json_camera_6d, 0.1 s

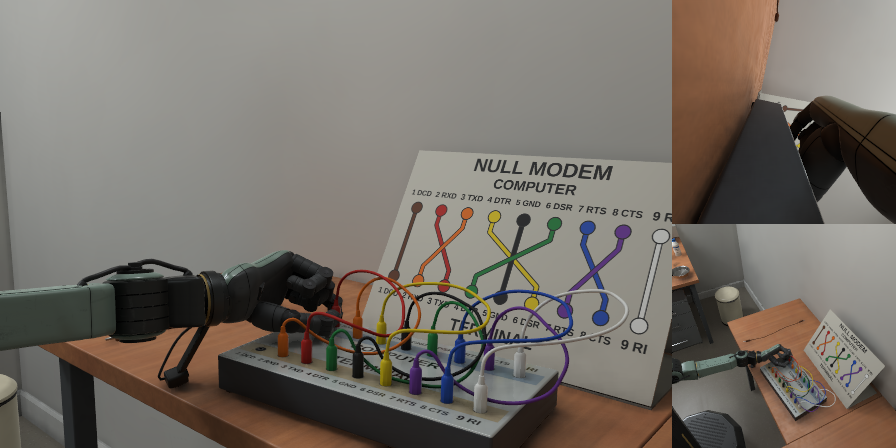R 10 122 856, 95 30 -2, 16 -45 88, 0, tips 14 44 127, 26 68 131, 8 54 75, -13 52 67. Base. Camera 326, 0 -99 -17
{"arm": {"position": [0.010, 0.122, 0.856], "rotation": [-0.260, 0.840, 0.476, 0.159, -0.449, 0.879], "gripper": 0.000, "thumb": [0.014, 0.044, 0.127], "index": [0.026, 0.068, 0.131], "middle": [0.008, 0.054, 0.075], "ring": [-0.013, 0.052, 0.067]}, "base": [0.000, 0.000, 0.000]}

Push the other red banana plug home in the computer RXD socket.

{"arm": {"position": [0.010, 0.120, 0.856], "rotation": [-0.256, 0.842, 0.476, 0.158, -0.449, 0.879], "gripper": 0.000, "thumb": [0.015, 0.043, 0.127], "index": [0.025, 0.069, 0.131], "middle": [0.008, 0.054, 0.076], "ring": [-0.013, 0.052, 0.067]}, "base": [0.000, 0.000, 0.000]}
